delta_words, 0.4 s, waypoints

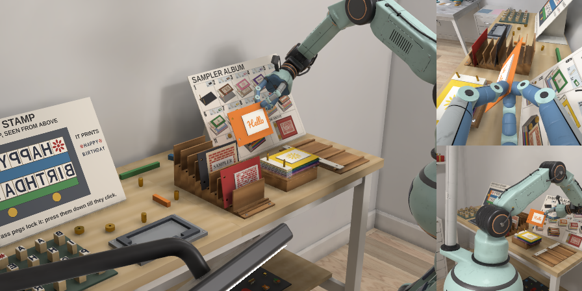R 136 635 1896, -53 39 -75, -60 44 66, 0, tips 0 -9 145, 5 3 145, -5 3 145. Base. Camera 821, 0 38 93, 100 -1 0

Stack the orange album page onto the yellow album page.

R right 44 down 22 near 15 tipnear 18 cw 1 tipright 19 open 36t500527481i468482469m531483470 B500500500
